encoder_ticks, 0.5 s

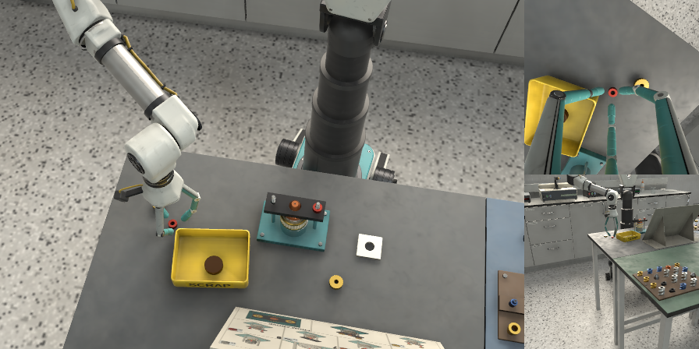R joints 59 57 -94 115 60 -71 -125, 454 -257 806, 0 1 -100, -99 -16 0, 33, tips 0 -23 199, 20 11 199, -20 11 199. Torso joints 466. Base. Camera 937 137 2065, -46 -17 -87, -34 94 -1
2714,2699,979,3359,2729,1245,622,33,0,-23,199,20,11,199,-20,11,199,466,0,0,2048

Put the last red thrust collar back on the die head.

2702,2695,975,3343,2719,1261,617,34,0,-23,199,20,11,199,-20,11,199,466,0,0,2048
